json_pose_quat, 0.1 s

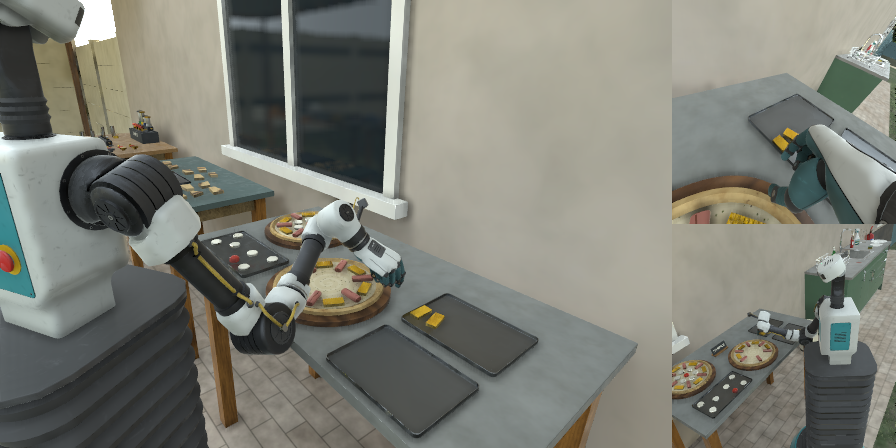R 476 -465 81, 34 -4 -94, -11 -99 0, 23, tips 15 20 125, 15 73 126, 6 43 73, -10 40 65, -22 40 58. Base. Camera -414 -672 585, 87 34 -36, 37 -93 0
{"arm": {"position": [0.476, -0.465, 0.081], "rotation": [0.010, 0.983, -0.056, 0.173], "gripper": 0.023, "thumb": [0.015, 0.020, 0.125], "index": [0.015, 0.073, 0.126], "middle": [0.006, 0.043, 0.073], "ring": [-0.010, 0.040, 0.065], "little": [-0.022, 0.040, 0.058]}, "base": [0.000, 0.000, 0.000]}

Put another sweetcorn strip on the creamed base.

{"arm": {"position": [0.461, -0.516, 0.080], "rotation": [0.017, 0.983, -0.094, 0.156], "middle": [0.006, 0.043, 0.074], "little": [-0.021, 0.039, 0.060]}}
